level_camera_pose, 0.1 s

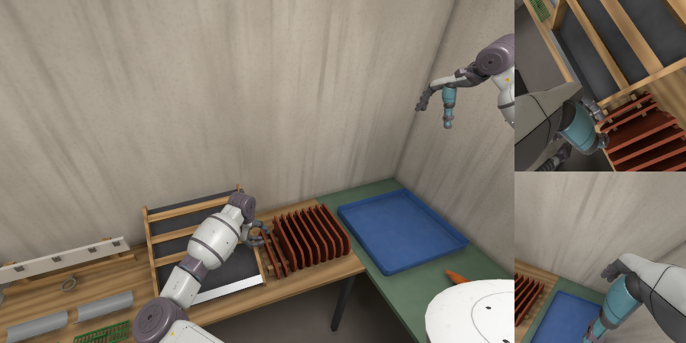R 605 419 835, 0 100 0, -13 0 99, 119, tips 21 -14 152, 30 130 154, 6 130 155. L -22 908 717, 69 69 22, 64 -72 25, 28, tips 21 -34 153, 30 -82 155, 6 -82 155. Base. Camera 1182, -3 61 79, 100 5 0
R651605459500600500487500599119t500500500i500500500m500500500 L494727429569569522564428525028t500500500i500500500m500500500 B500500500

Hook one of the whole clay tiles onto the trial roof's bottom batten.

L502731435563575516571435527028m500501499
